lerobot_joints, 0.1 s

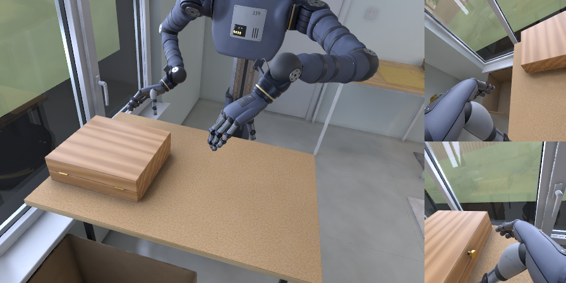R joints -49 36 -11 130 -47 -70 159, 282 -371 939, 74 0 -68, 0 -100 0, 96, tips 15 -12 123, 21 106 124, 4 107 125, -13 107 122, -28 104 102. L joints 78 30 -75 79 83 -59 -11, 635 70 1138, 3 2 -100, -55 83 0, 96, tips 15 12 123, 22 -106 124, 4 -106 125, -12 -107 122, -27 -102 103. Torso joints 860. Base. Camera 1262 139 1569, -80 -16 -58, -26 96 9
{"right_j1.pos": -49.4, "right_j2.pos": 35.6, "right_j3.pos": -11.3, "right_j4.pos": 129.7, "right_j5.pos": -47.1, "right_j6.pos": -69.8, "right_j7.pos": 158.6, "right_grip.pos": 100, "right_thumb_x.pos": 15.0, "right_thumb_y.pos": -12.0, "right_thumb_z.pos": 123.0, "right_index_x.pos": 21.3, "right_index_y.pos": 106.3, "right_index_z.pos": 123.7, "right_middle_x.pos": 3.9, "right_middle_y.pos": 106.5, "right_middle_z.pos": 125.2, "right_ring_x.pos": -12.5, "right_ring_y.pos": 106.7, "right_ring_z.pos": 121.9, "right_little_x.pos": -28.2, "right_little_y.pos": 104.5, "right_little_z.pos": 102.2, "left_j1.pos": 77.9, "left_j2.pos": 30.2, "left_j3.pos": -75.4, "left_j4.pos": 79.2, "left_j5.pos": 83.0, "left_j6.pos": -59.4, "left_j7.pos": -11.0, "left_grip.pos": 100, "left_thumb_x.pos": 15.0, "left_thumb_y.pos": 12.4, "left_thumb_z.pos": 122.8, "left_index_x.pos": 21.5, "left_index_y.pos": -106.2, "left_index_z.pos": 124.1, "left_middle_x.pos": 4.1, "left_middle_y.pos": -106.2, "left_middle_z.pos": 125.3, "left_ring_x.pos": -12.1, "left_ring_y.pos": -106.9, "left_ring_z.pos": 121.8, "left_little_x.pos": -27.3, "left_little_y.pos": -102.2, "left_little_z.pos": 103.4, "t1.pos": 860.4, "forward.pos": 0.0, "left.pos": 0.0, "turn_left.pos": 0.0}

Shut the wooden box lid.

{"right_j1.pos": -53.9, "right_j2.pos": 35.9, "right_j3.pos": -10.2, "right_j4.pos": 132.4, "right_j5.pos": -48.2, "right_j6.pos": -70.1, "right_j7.pos": 159.2, "right_grip.pos": 100, "right_thumb_x.pos": 15.0, "right_thumb_y.pos": -12.7, "right_thumb_z.pos": 122.5, "right_index_x.pos": 21.5, "right_index_y.pos": 106.0, "right_index_z.pos": 123.8, "right_middle_x.pos": 3.9, "right_middle_y.pos": 106.7, "right_middle_z.pos": 125.7, "right_ring_x.pos": -12.4, "right_ring_y.pos": 106.6, "right_ring_z.pos": 121.9, "right_little_x.pos": -28.1, "right_little_y.pos": 103.7, "right_little_z.pos": 102.3, "left_j1.pos": 77.9, "left_j2.pos": 30.3, "left_j3.pos": -75.4, "left_j4.pos": 79.3, "left_j5.pos": 82.9, "left_j6.pos": -59.4, "left_j7.pos": -11.0, "left_grip.pos": 100, "left_thumb_x.pos": 14.4, "left_thumb_y.pos": 12.5, "left_thumb_z.pos": 123.4, "left_index_x.pos": 21.6, "left_index_y.pos": -106.3, "left_index_z.pos": 124.3, "left_middle_x.pos": 3.5, "left_middle_y.pos": -106.8, "left_middle_z.pos": 125.0, "left_ring_x.pos": -12.1, "left_ring_y.pos": -107.1, "left_ring_z.pos": 121.8, "left_little_x.pos": -27.8, "left_little_y.pos": -104.6, "left_little_z.pos": 101.8, "t1.pos": 860.4, "forward.pos": 0.0, "left.pos": 0.0, "turn_left.pos": 0.0}
